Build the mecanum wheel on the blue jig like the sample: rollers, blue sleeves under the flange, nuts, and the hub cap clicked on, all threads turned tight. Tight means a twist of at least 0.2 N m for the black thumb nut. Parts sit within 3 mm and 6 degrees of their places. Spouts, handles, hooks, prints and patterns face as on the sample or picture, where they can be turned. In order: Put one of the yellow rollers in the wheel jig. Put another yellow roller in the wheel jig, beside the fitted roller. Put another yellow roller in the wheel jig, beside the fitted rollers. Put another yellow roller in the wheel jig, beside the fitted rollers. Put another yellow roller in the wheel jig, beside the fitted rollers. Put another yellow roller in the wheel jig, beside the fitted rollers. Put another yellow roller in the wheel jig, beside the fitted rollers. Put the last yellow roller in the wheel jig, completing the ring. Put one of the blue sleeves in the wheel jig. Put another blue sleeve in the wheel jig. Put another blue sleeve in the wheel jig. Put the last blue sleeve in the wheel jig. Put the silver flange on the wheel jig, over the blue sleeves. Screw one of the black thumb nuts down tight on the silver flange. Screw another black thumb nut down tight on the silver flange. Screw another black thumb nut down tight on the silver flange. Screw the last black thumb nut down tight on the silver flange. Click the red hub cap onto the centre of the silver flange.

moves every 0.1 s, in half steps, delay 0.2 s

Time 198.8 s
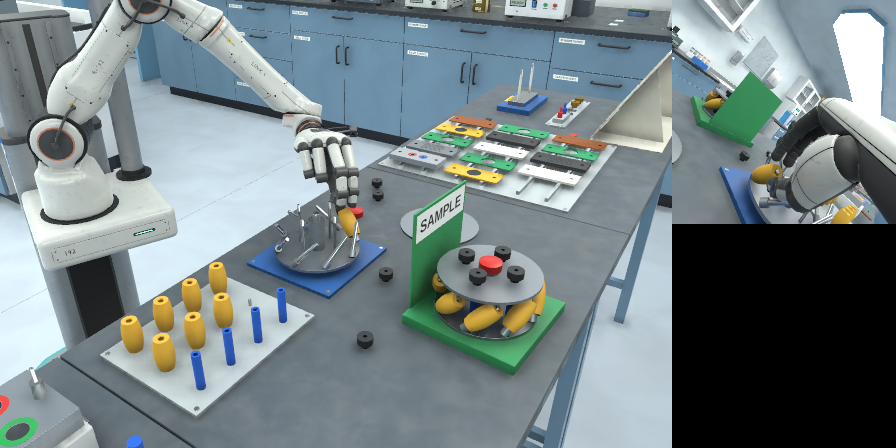C529 R502632512515572433523431431025t521542677i534586678m509589678r486561579l469560572e404539561

R436436442515502519500r500499506l501499505
R429448431518502523500i500501500r500500505l500500504
R425464425518502523500r500500503l500500502
R423478423518502523500r500500503l501500502
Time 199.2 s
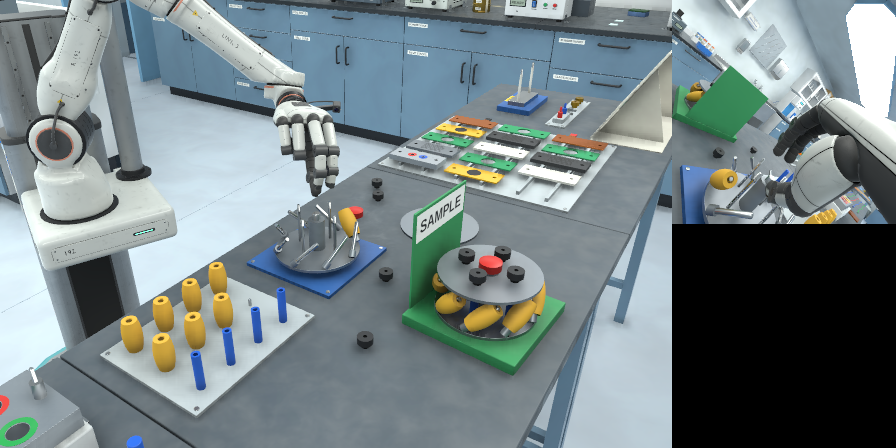C529 R489619504507579439529440426039t521536677i534596678m509597678r486558588l469556580e386528554

R423486423518502523500r500500503l501500502
R423494423516504523500r500499502l501500502
R420502421516504525500l500499502
R423518425516502523500
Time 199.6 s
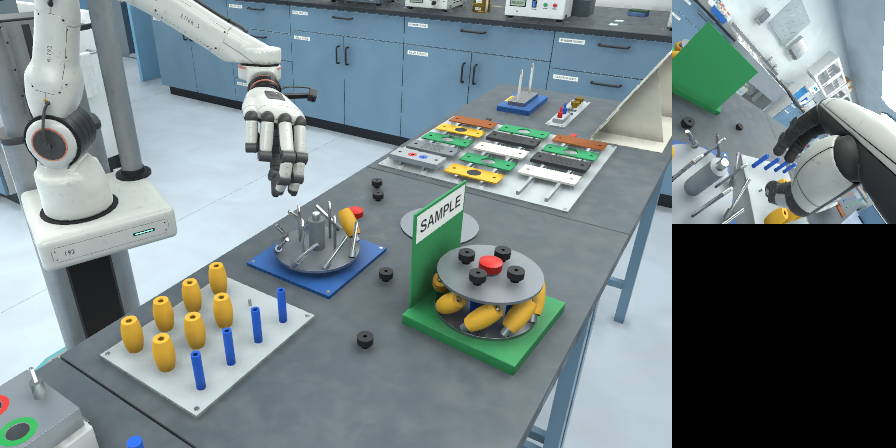C529 R472614489492587451538457418039t521536677i534597678m509597678r486558592l469556583e369522548

R429534429515502521500
R436552436513502519500l501500500
R446560448511502515500
R466556468505502510500
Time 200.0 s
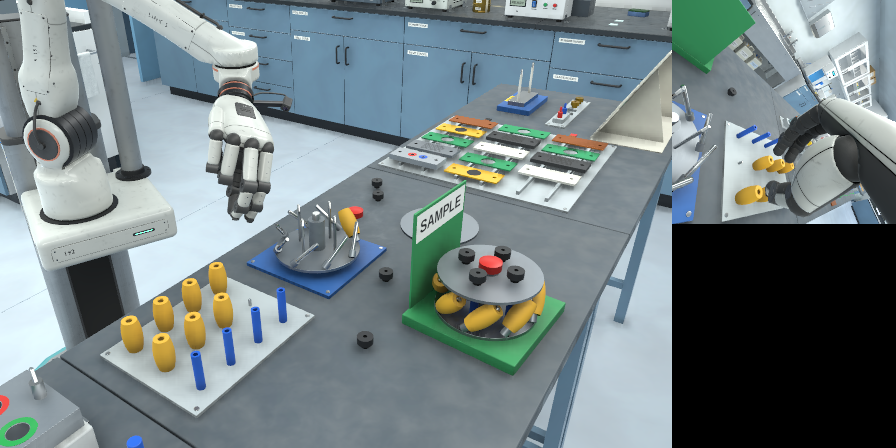C529 R455618473475590463543476413039t521536677i534597678m509597678r486557593l469555584e362521546

R485544489500500504500
R496524498
R498508500
hold
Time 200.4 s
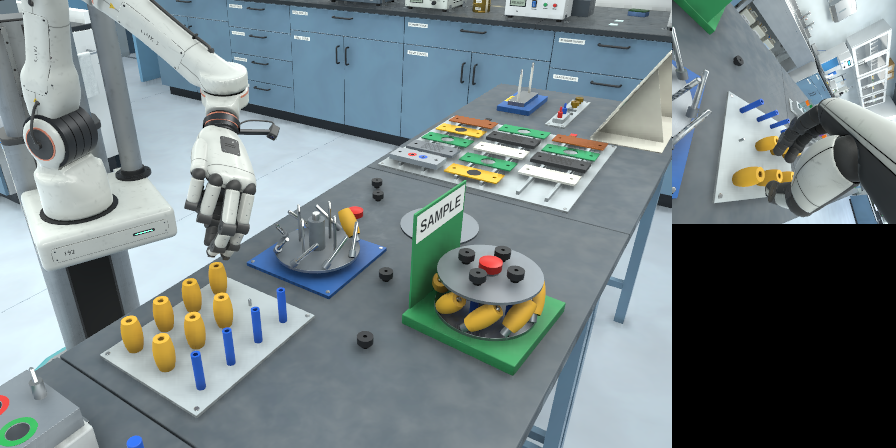C529 R447630466468589469543485411039t521536677i534597678m509597678r486557593l470556584e365521543

hold
R496514500
R496528502
R496538502
